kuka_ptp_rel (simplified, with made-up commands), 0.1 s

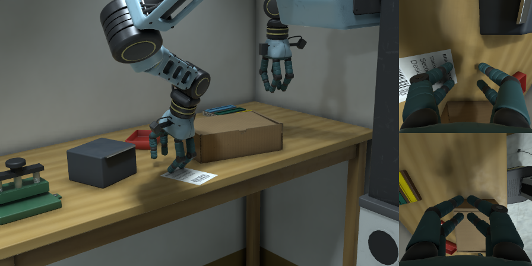R joints 50 41 -58 79 59 -86 -138, 533 -269 950, 3 -1 -100, -98 21 -3, 5, tips 19 -10 131, 19 11 131, -19 10 131, -19 -11 131. L joints 53 25 -94 79 34 -62 -95, 506 112 826, 36 8 -93, 91 19 37, 43, tips 19 30 131, 19 -30 131, -19 -29 131, -19 30 131. Torso joints 842. Base. Camera -599 816 1274, 78 -56 -28, -59 -81 -2

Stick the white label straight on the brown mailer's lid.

R: GRIP(4.6)
L: PTP_REL {A1 0.04, A2 0.17, A3 -0.22, A4 0.46, A5 -0.06, A6 0.21, A7 -0.54}
L: GRIP(48.1)
